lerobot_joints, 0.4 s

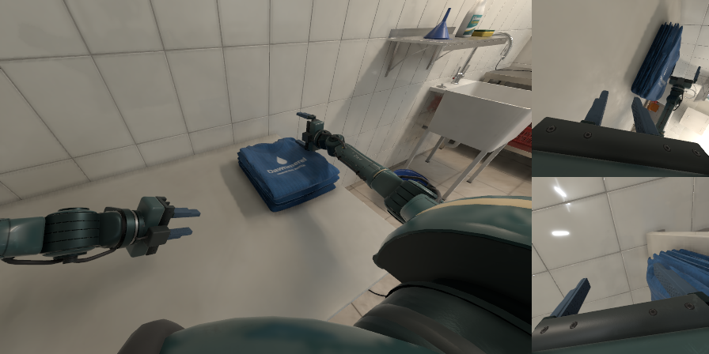R joints 41 48 -29 55 -60 10 24, 701 -518 936, 99 0 -12, -12 1 -99, 109. L joints 111 31 -132 115 -130 7 -42, 442 -10 914, 26 -72 -64, 21 -61 77, 41. Torso joints 359. Base. Head -28 40. Camera 104 -40 1297, 68 -36 -64, -47 -88 0
{"right_j1.pos": 40.8, "right_j2.pos": 48.5, "right_j3.pos": -29.2, "right_j4.pos": 55.3, "right_j5.pos": -59.9, "right_j6.pos": 10.2, "right_j7.pos": 24.0, "right_grip.pos": 99, "left_j1.pos": 111.1, "left_j2.pos": 30.5, "left_j3.pos": -132.5, "left_j4.pos": 115.3, "left_j5.pos": -129.8, "left_j6.pos": 6.5, "left_j7.pos": -41.8, "left_grip.pos": 38, "t1.pos": 358.9, "forward.pos": 0.0, "left.pos": 0.0, "turn_left.pos": 0.0, "pan.pos": -28.0, "tilt.pos": 40.0}

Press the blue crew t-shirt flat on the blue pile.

{"right_j1.pos": 37.6, "right_j2.pos": 43.2, "right_j3.pos": -15.9, "right_j4.pos": 55.4, "right_j5.pos": -79.6, "right_j6.pos": 15.6, "right_j7.pos": 33.1, "right_grip.pos": 100, "left_j1.pos": 111.0, "left_j2.pos": 30.4, "left_j3.pos": -132.4, "left_j4.pos": 115.2, "left_j5.pos": -129.8, "left_j6.pos": 6.5, "left_j7.pos": -41.8, "left_grip.pos": 38, "t1.pos": 359.5, "forward.pos": -0.1, "left.pos": 0.1, "turn_left.pos": 0.0, "pan.pos": -27.9, "tilt.pos": 40.0}
